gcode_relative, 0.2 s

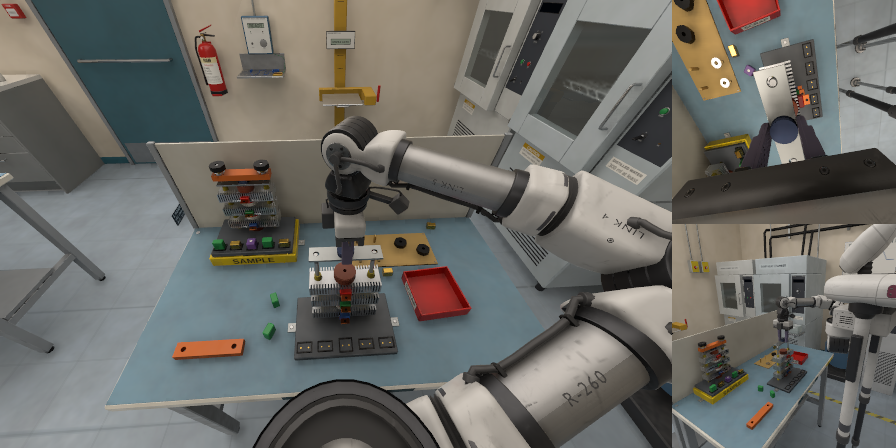R 577 18 264, 0 0 -100, -99 -15 0, 35. Base. Camera 252 8 645, 72 7 -69, 9 -100 0

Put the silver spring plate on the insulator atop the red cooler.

G91 G1 X-0.9 Y-0.1 Z-21.9 A0.0 B0.0 C0.0 S23.0
